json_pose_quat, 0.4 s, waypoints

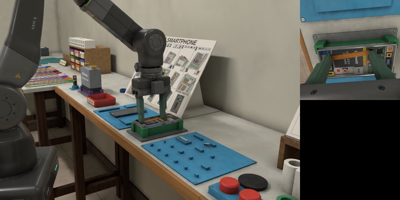R 469 61 46, 2 -4 -100, 92 40 0, 66. Camera 340 -779 333, 14 95 -27, 99 -14 0
{"arm": {"position": [0.469, 0.061, 0.046], "rotation": [0.022, 0.548, 0.836, -0.012], "gripper": 0.066}}

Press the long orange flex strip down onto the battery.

{"arm": {"position": [0.470, 0.060, 0.047], "rotation": [0.022, 0.551, 0.834, -0.013]}}
